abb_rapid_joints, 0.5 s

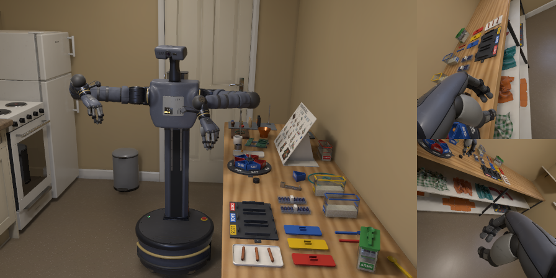R joints 104 79 -83 102 116 -74 -26, 478 -340 234, 2 6 -100, 62 78 6, 15, tips 15 32 124, 23 62 126, 7 62 125, -10 40 66, -22 39 59. L joints 101 44 -94 107 59 -94 93, 578 219 154, 4 2 -100, -84 -54 -4, 20, tips 15 -29 125, 24 -64 126, 7 -64 125, -10 -40 66, -21 -39 59. Torso joints 649. Base. Camera 2372 269 744, -96 -2 -29, -3 100 3
T_ROB_R: MoveAbsJ [104.3,78.8,-82.7,101.8,116.0,-74.2,-25.9], vmax, fine, tool0;
T_ROB_R: g_MoveTo 14.9;
T_ROB_R: Set_thumb [14.6,31.9,124.4];
T_ROB_R: Set_index [23.5,61.8,125.9];
T_ROB_R: Set_middle [6.6,61.8,125.2];
T_ROB_R: Set_ring [-10.0,39.9,65.7];
T_ROB_R: Set_little [-21.7,38.9,59.4];
T_ROB_L: MoveAbsJ [100.6,43.9,-93.7,106.9,59.2,-94.2,93.4], vmax, fine, tool0;
T_ROB_L: g_MoveTo 19.8;
T_ROB_L: Set_thumb [14.6,-29.1,124.9];
T_ROB_L: Set_index [23.7,-64.0,125.8];
T_ROB_L: Set_middle [6.7,-63.8,125.4];
T_ROB_L: Set_ring [-9.6,-40.4,65.5];
T_ROB_L: Set_little [-21.0,-39.3,59.5];
Set_torso [648.9];
Set_base [0.0,0.0,0.0];

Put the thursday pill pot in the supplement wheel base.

T_ROB_R: MoveAbsJ [104.6,79.4,-82.5,102.7,116.1,-74.4,-25.5], vmax, fine, tool0;
T_ROB_R: g_MoveTo 15.5;
T_ROB_R: Set_index [23.4,61.8,125.9];
T_ROB_R: Set_middle [6.6,61.9,125.1];
T_ROB_R: Set_ring [-10.0,40.0,65.9];
T_ROB_R: Set_little [-21.5,38.9,59.4];
T_ROB_L: MoveAbsJ [100.8,44.3,-93.5,107.8,59.4,-94.7,93.8], vmax, fine, tool0;
T_ROB_L: Set_thumb [14.7,-28.6,124.9];
T_ROB_L: Set_middle [6.7,-63.7,125.5];
T_ROB_L: Set_little [-20.8,-39.3,59.6];
Set_base [102.6,-1.5,-1.5];
